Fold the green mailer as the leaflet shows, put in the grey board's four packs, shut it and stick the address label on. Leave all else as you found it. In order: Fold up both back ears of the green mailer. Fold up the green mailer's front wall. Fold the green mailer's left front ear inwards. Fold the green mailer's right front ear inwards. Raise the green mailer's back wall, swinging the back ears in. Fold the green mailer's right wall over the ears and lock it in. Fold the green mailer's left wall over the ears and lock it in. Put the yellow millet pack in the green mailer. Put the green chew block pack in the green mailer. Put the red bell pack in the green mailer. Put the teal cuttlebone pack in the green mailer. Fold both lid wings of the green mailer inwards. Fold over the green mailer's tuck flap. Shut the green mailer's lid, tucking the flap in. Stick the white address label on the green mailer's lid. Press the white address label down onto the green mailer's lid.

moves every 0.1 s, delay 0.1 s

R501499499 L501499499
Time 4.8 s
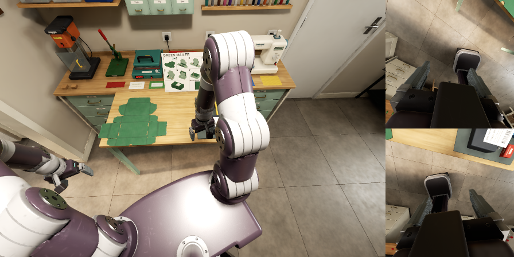C558 R512670349500600501590500544094e519548323 L374673293499600500590500544094e403557271

B501502498
B505509494
B510518488
B515527482
B519534478
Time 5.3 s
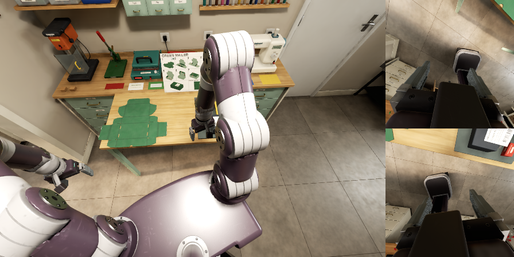C558 R511669349500600501590500544094e517547324 L373673293499600500590501544094e401557271

B523542473
B527548468
B530553464
R499500500 B532556462
B534559460
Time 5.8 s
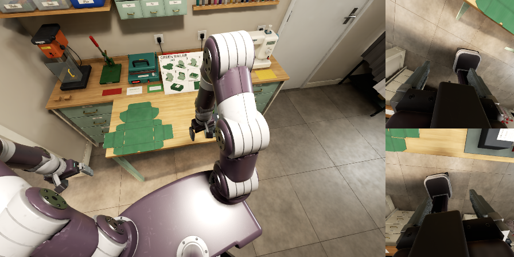C558 R512669349500600501590500544094e521548324 L374673293499600500590500544094e406557270

B535560459
B534560459
B533558461
B531556463
B528550466
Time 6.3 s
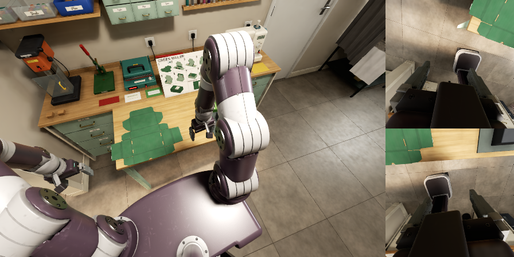C558 R512670349500600501590499544094e522548324 L374674293500600500590500544094e407557270

B526545469
B522539474
B517532479
B512522485
B508514491
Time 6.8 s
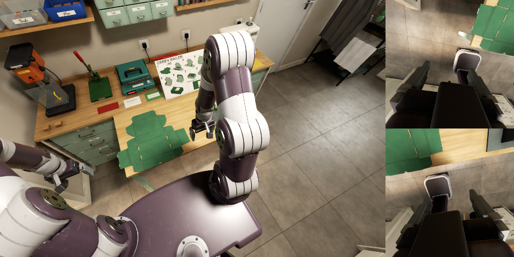C558 R513670349500600501590499544094e521548323 L375674293500600500590500544094e405556271

hold
hold
B500500500
R501502499 L501502499
R499508500e499509500 L499509500e499510501
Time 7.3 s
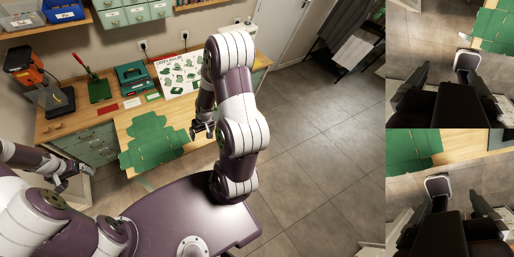C558 R511670349500600501590500544094e518548324 L374673293499600500590501544094e402557271

R499517500e500518500 L499517500e500518500
R500523499e500523501 L500523499e500523500
R501526499e499525504 L501526499e498525501
R501524499e499524503 L502524499e498524501
R501521499e500522501 L501520499e500521501
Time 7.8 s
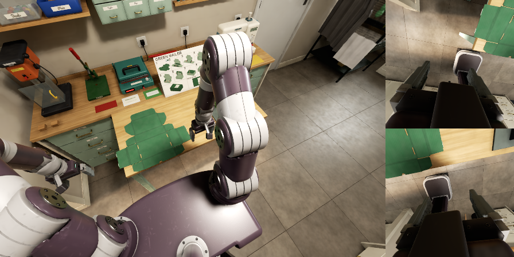C558 R512671349500600501590500544094e518547325 L374675293500600500590500544094e402556272

R501519499e500520499 L500518499e500520500
R501516499e501519497 L500516499e502519499
R501509500e501513495 L501509500e503513498
hold
R501500499 L501500499
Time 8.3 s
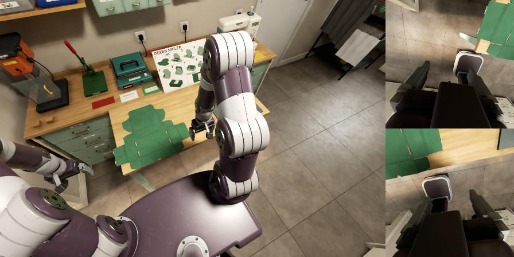C558 R512669349500600501590500544094e519547323 L374673293499600500590500544094e403556271

hold
hold
hold
R491505512500500500460 L504504515500500500460
R481512526501500500460 L507509532501500500460
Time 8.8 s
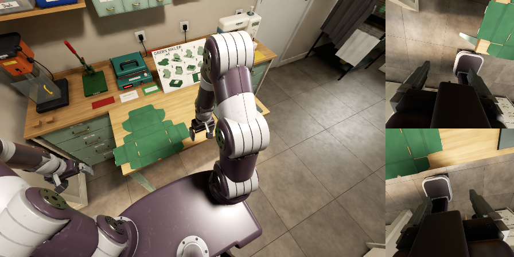C558 R510670351500600501590500544085e517549326 L375674296500600500590500544094e403558274

R473517537501500501460 L509513546501500501460
R468519542501500501460 L510516552501500501460
R467519543502500501460 L511516554502500500460
R467519543502500501484 L511516554502500500475
R467519543 L511515553502500501500
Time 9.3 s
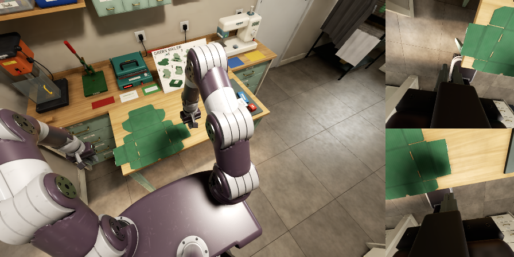C558 R494680372500600502590499544000e508563337 L379682322499600501590500544000e406569289

R466520544502499502500 L511516554503500501500
R467520544 L511517555
R467522542502500502500 L510519553
R470529538 L508527548502500500500
R475538532502500501500 L506537540
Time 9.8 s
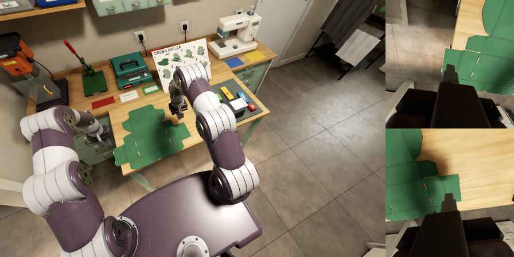C558 R477693394498600503590500544000e498587347 L384693350498600503590500544000e410589304

R482548524 L502547529502500501500
R489551515 L499550518
R494541508 L499541509
R497525504 L499525505
R499511501502500501500 L500511502
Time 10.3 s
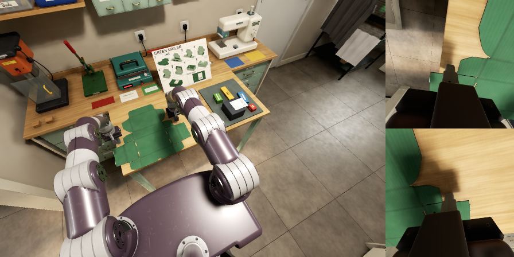C558 R471715402498600503590500544000e496614350 L384715359498600503590500544000e411615308

hold
L500499499
hold
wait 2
R501498499 L501498499
L501497498
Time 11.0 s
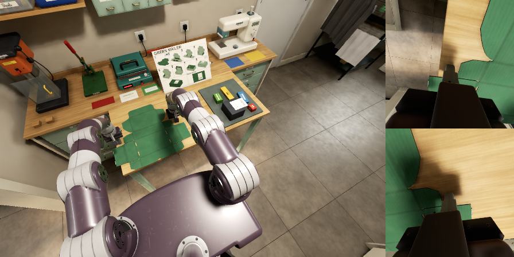C558 R470716402498600505590500544000e496615350 L384716360498600504590500544000e411616308

hold
hold
hold
R498501496 L505501499
R496503493 L509502500
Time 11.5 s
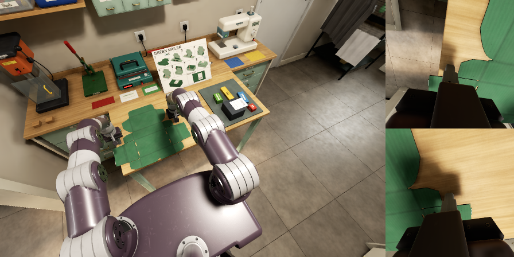C558 R470716402498600505590500544000e496615350 L384716360498600504590500544000e411615308

R494502493 L510501501
R493500494 L509499501
R495498495 L506498501
R498495497 L502495500
R499492498 L502492500
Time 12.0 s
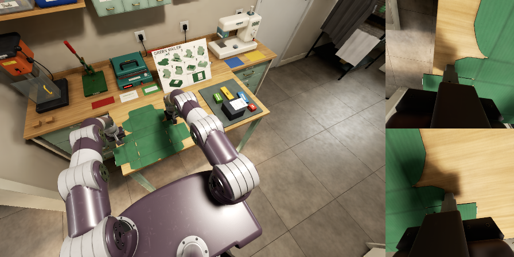C558 R468716400498600505590499544000e494615349 L388716361497600504590501544000e413615309

R499490497 L503489498
R501487491 L506487493500499499500
R504487484499500500500 L510486487
R508488473498500499500 L516488476498500499500
R511488465497500499500 L520489468
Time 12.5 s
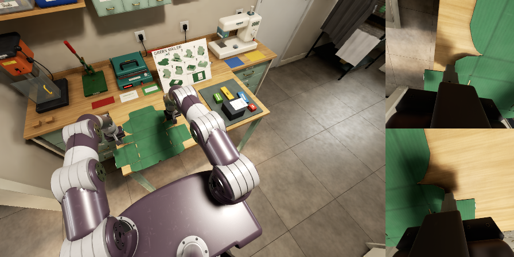C558 R469711395498600504590500544000e494606349 L391711357498600504589500545000e413607309

R513489460 L522489465498500498500
R512490461497500499500 L522489467497500498500
R508491468 L520491473
R506493478497500501500 L514493481499500497500
R512500492494500509500 L499500486503500489500
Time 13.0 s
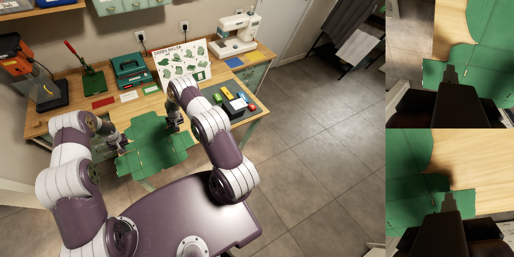C558 R474706377499600500590501544000e493590345 L401706341501600501590499544000e417590306

R517507503490500518500 L487508488507500481500
R512517505488500522500 L488517493510499477500
R503521502490500522500 L496521498511499478500
R493513497494500515500 L507513503508500486500
R486501493 L515501506
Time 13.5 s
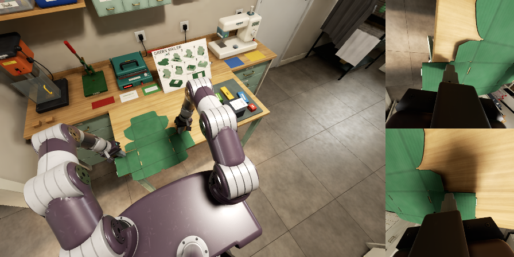C558 R478714377468593483584536541000e508601352 L399713338533593515583464542000e402601299

R485490491 L517490506
R486486491 L516486506
R486485492 L515485507
R484487492 L516487507
R483491491 L517490508
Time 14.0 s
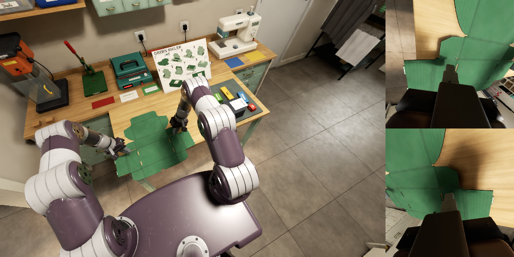C558 R469708374467593483583537541000e502595349 L407707343533593516583463541000e407596302

R481494490 L520494509
R481498489 L520498508
R481501490 L520501508
R483506490 L518506508
R485509491 L516509507
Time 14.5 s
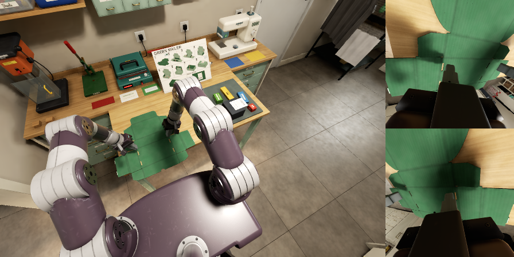C558 R460707369467593483583537541000e497594347 L417707348534593516583463541000e413595304

R488510493 L513511505
R492510496 L509510503
R495510497 L506510501
R497508497 L504508501
R499500498 L502500500
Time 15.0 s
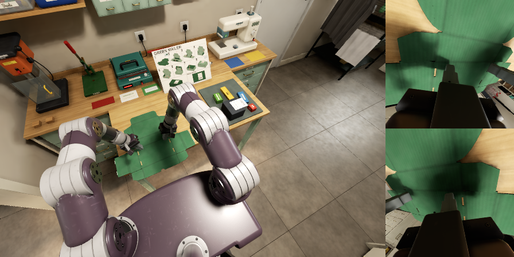C558 R455714366467593483583537541000e492600345 L422713350534593516583463541000e417601307

R501489500 L499488499
R508475503 L493475496
R514466504501500499500 L488467490500502501500
R517461499504500491500 L487463477502517504500
R516465489508500483540 L492466464503532508500
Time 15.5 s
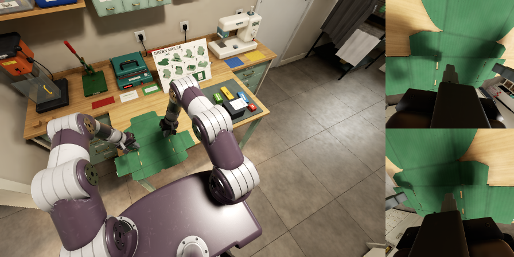C558 R459701367471595486585532542000e494587343 L418701345533593514588464533000e415589303

R501484475510500480540 L506479454503540510500
R486509466509500481540 L521495450503541510500
R483528470506500485540 L529505451502540510500
R487537479504499491500 L533509451502540510500
R494535489502500496500 L534509452502540510500
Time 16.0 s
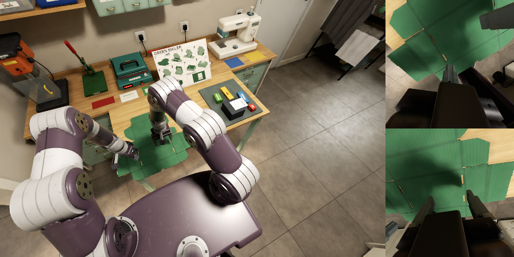C558 R455707355499600499590501544080e479587332 L428698322520598501591482463000e426577298

R499528496 L535509451503540510500
R501518499 L534510451503539510500
R501511499 L531514454503537510500
R501507499 L524527466502527507500
R500504500 L515540479501516503500
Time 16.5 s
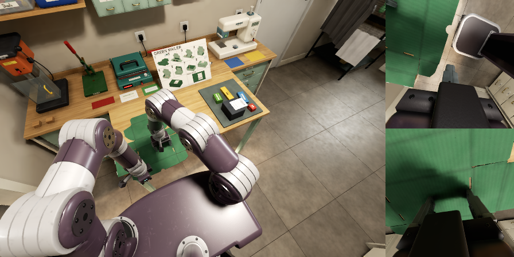C558 R454716354500600500590500544080e475596333 L445707299501600500550499413000e444581290

R500504500 L507540490500507501500
L502530498
L501516501
hold
hold
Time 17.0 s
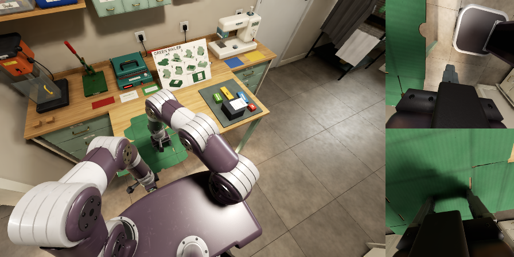C558 R454716354500600500590500544080e475596333 L447720297500600500544500410000e447594289

hold
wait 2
L500500501
L500500502
hold
hold
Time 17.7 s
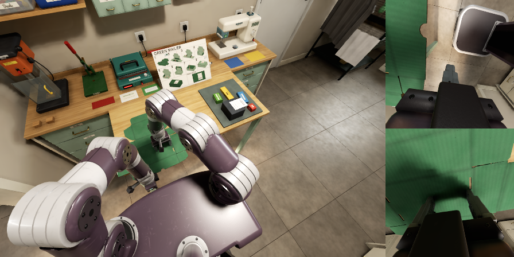C558 R454716354500600500590500544080e475596333 L447720298500600500545500411000e447594289

hold
R502503497 L499485499500492500500
R503503493 L496469499500482500500
R506502487 L490460503500473500500
R509502482 L483461508500467501500
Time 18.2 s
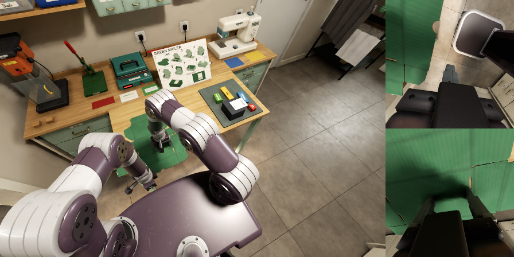C558 R455716351499600501590500544080e475595332 L445710298501600500564500423000e445583288

R509502483 L473473518500466501500
R508502485 L465486526499468500500
R505499491 L463494527499471500500
R503496496 L466497524500475501500
R502494498 L474498519500481501500
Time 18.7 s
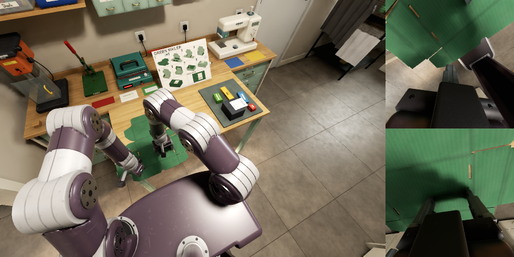C558 R458716346500600500590500544080e475593330 L428701309501600500595499469000e430575301

L487499509500490501500
hold
L500499500
hold
R500499500
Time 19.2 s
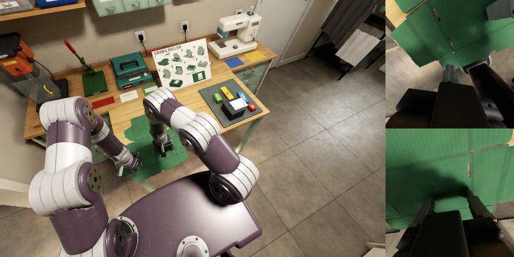C558 R458715346500600500590500544080e475592330 L424701312500600500597500477000e427575304

hold
hold
R501491510500500500460 L493499506500493500500
R502477528500500500460 L476497519500481500500
R510472541500500500460 L463497527500473500500e478505493
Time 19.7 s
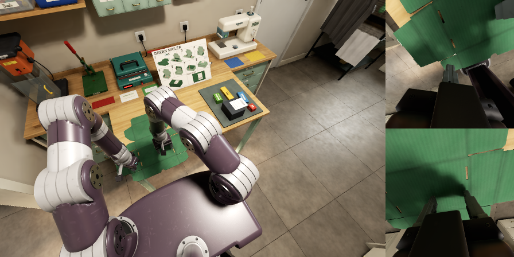C558 R458711352500600500590500544040e477590332 L419702316500600501599500490000e422576307

R523478545500500500460 L458497532499470500500e478507494
R536487541 L459498532496470501500e484513495
R544490540 L451499534495465503500e481518499
R542504535 L457513531498471503500e481529505
R532520530 L476530526500486501500e488540510
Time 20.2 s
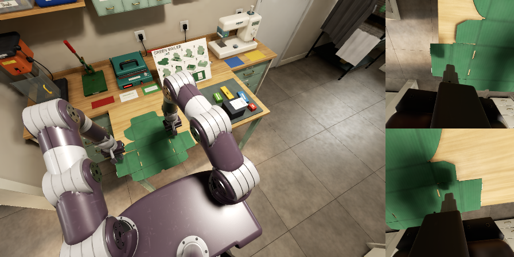C558 R476704374499600499590501544000e493586344 L398702332501600499591500541000e412582305

R520528521 L488536518
R509526509 L495528511
R501516502 L499515505
R500507498 L501506501
hold
